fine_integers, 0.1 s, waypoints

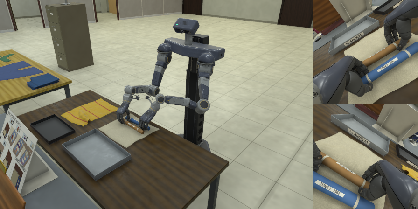R 645 -82 23, -1 17 -98, 100 5 0, 25, tips 15 22 125, 21 62 126, 4 63 126, -13 61 122, -27 58 109. L 591 64 21, -1 -18 -98, -100 6 0, 26, tips 15 -23 125, 21 -64 126, 4 -63 126, -12 -61 121, -28 -59 109. Base. Camera 1560 1158 990, -62 -62 -48, -70 71 -1
64520,-8191,2291,-20723,-21852,-1822,2534,1532,2215,12470,2065,6241,12628,428,6256,12568,-1261,6082,12201,-2704,5808,10933,59089,6409,2126,20655,-21853,1818,2561,1540,-2273,12458,2095,-6390,12612,351,-6279,12582,-1168,-6111,12114,-2834,-5892,10940,0,0,0

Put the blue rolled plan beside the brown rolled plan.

64679,-8163,3120,-20870,-21806,-1906,4245,1526,1344,12370,2070,7662,12528,427,7474,12567,-1263,7301,12200,-2703,7158,10933,58872,6389,3160,20501,-22012,1792,4149,1530,-1510,12456,2099,-7569,12605,350,-7492,12579,-1171,-7329,12113,-2831,-7242,10943,7,16,0
